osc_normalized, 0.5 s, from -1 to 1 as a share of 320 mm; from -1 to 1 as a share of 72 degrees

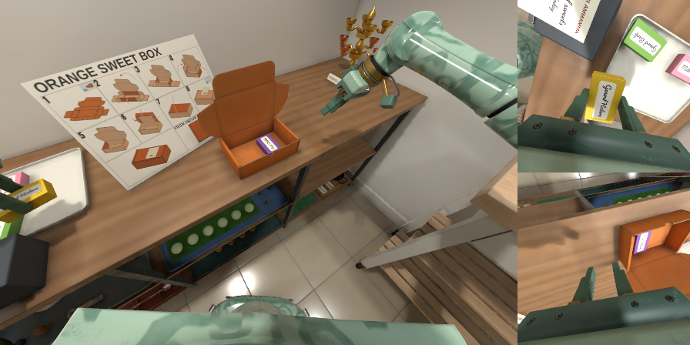R 657 -193 137, 19 44 -88, -62 75 24, 31. L 344 513 120, 1 1 -100, 66 75 1, 52. Base. Head 2 54. Camera 192 3 445, 59 2 -81, 3 -100 0

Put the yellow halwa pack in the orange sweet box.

[0.000, 0.000, 0.000, 0.000, 0.000, 0.000, 0.44, 0.116, -0.413, 0.002, 0.003, 0.002, 0.376, 0.15, 0.000, 0.000, 0.000, 0.000, 0.000]
